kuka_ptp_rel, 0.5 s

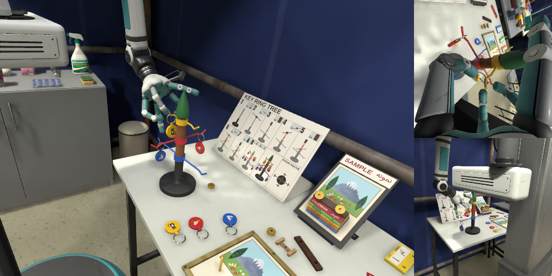R joints -19 52 121 113 -57 72, 436 -76 991, 1 -81 -58, -98 -11 13, 40, tips 0 -28 132, 107 -34 135, 16 23 132, -17 23 132, -107 -35 134. Torso joints 879. Base. Camera 35 -673 1291, 62 64 -45, 76 -64 11

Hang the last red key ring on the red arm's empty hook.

PTP_REL {A1 -1.99, A2 -9.46, A3 6.92, A4 4.32, A5 1.28, A6 -2.80}
GRIP(41.0)
SET_index({index_x 2.8, index_y -1.4, index_z -2.3})
SET_little({little_x -0.9, little_y 0.0, little_z -1.1})
